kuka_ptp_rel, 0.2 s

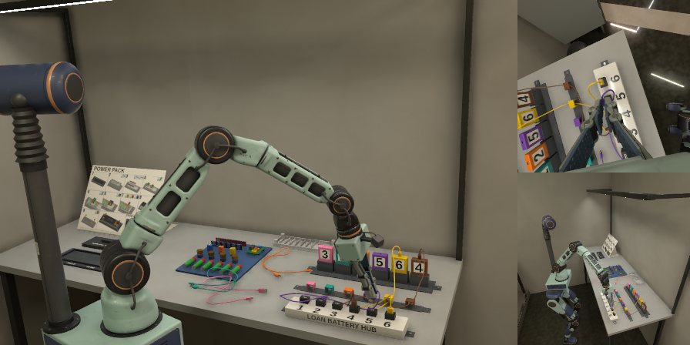R joints 27 38 -14 89 13 37 35, 536 -382 959, 24 -19 -95, -96 -17 -21, 6. Torso joints 360. Base. Camera -613 -987 1644, 74 63 -26, 64 -77 -6

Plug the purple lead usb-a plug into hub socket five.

PTP_REL {A1 0.32, A2 0.25, A3 0.26, A4 -0.12, A5 0.23, A6 0.00, A7 -0.23}
GRIP(0.0)
